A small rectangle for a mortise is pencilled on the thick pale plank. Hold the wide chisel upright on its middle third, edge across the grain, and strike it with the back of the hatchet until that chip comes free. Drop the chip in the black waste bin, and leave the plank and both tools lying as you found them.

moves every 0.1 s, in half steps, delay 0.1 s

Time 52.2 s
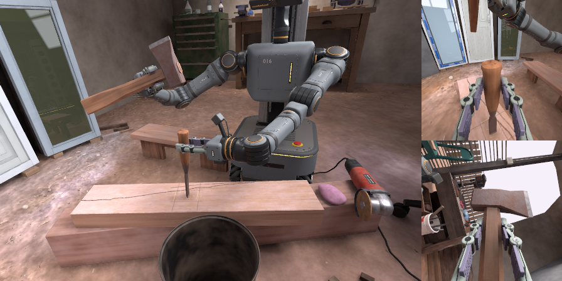C525 R457519414545464418461410518031e454572531 L475578410412512547547501588034e575558446

R501366504480500459500
R504480502497500497500
R507650499518500551500
R512808495538500599500
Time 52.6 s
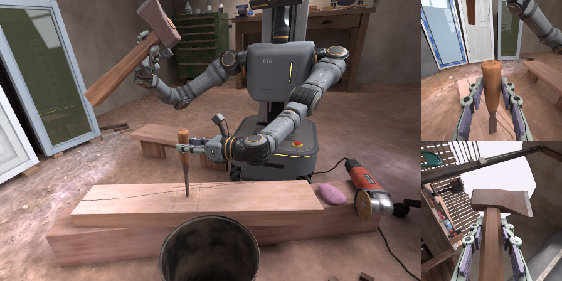C525 R458511414542458419455413522031e454572529 L475578410412512547547501588034e575558446

R519902491549500627500
R519790497
R502536506506498510500
R491326514482496446500
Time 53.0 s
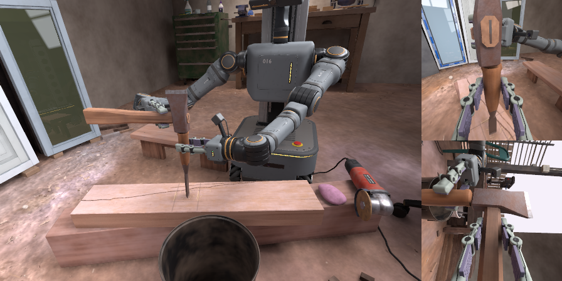C525 R460556412552496415500400505032e458578535 L475578410412512547547502588034e575558446

R484250512473498426500
R492244512470498426500
R495286510472500434500
R498328507477498446500
